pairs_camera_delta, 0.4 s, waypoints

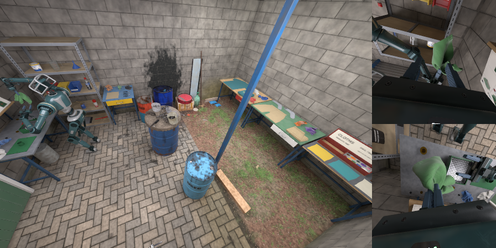R -2380 -424 1761, -7 72 69, 72 51 -47, 2. L -2301 -258 1803, -28 -86 42, -95 17 -28, 60. Base. Camera 1540, 7 -72 -69

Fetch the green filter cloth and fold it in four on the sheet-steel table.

R: position x=+0 y=+0 z=+0 rotation rx=+0.0 ry=-0.1 rz=-0.1 grip=-2 | L: position x=+0 y=+0 z=+0 rotation rx=+0.1 ry=-0.1 rz=+0.0 | base forward=+0 left=+0 turn_left=+0.0
